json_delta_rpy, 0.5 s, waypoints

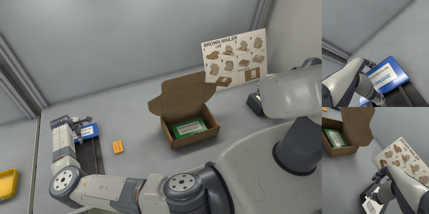R 442 -358 172, 0 0 -100, 90 43 0, 31, tips 15 24 125, 24 70 125, 6 70 125, -10 41 66, -22 39 60. L 660 537 34, -1 0 -100, -100 -1 1, 96, tips 15 12 123, 24 -106 124, 6 -107 126, -10 -40 66, -21 -39 59. Base. Camera -62 303 868, 65 -18 -74, -33 -94 -5

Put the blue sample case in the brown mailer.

{"right": {"position": {"x": -0.1, "y": -0.1, "z": 0.3}, "rotation": {"roll": -0.1, "pitch": 0.1, "yaw": 0.6}, "grip": 0.33, "thumb": {"thumb_x": 0.3, "thumb_y": 0.5, "thumb_z": 0.0}, "index": {"index_x": 0.0, "index_y": 0.0, "index_z": 0.4}, "middle": {"middle_x": 0.0, "middle_y": -0.5, "middle_z": 0.2}, "ring": {"ring_x": 0.0, "ring_y": 0.0, "ring_z": 0.1}, "little": {"little_x": 0.2, "little_y": 0.0, "little_z": 0.0}}, "left": {"position": {"x": -0.1, "y": 0.1, "z": 0.2}, "grip": 0.74, "thumb": {"thumb_x": 0.0, "thumb_y": -13.1, "thumb_z": 1.7}, "index": {"index_x": -0.8, "index_y": 10.1, "index_z": 2.1}, "middle": {"middle_x": 0.0, "middle_y": 8.4, "middle_z": 0.5}, "ring": {"ring_x": 0.0, "ring_y": -0.1, "ring_z": 0.2}, "little": {"little_x": 0.2, "little_y": -0.2, "little_z": -0.8}}, "base": {"forward": 0.0, "left": 0.6, "turn_left": 0.0}}
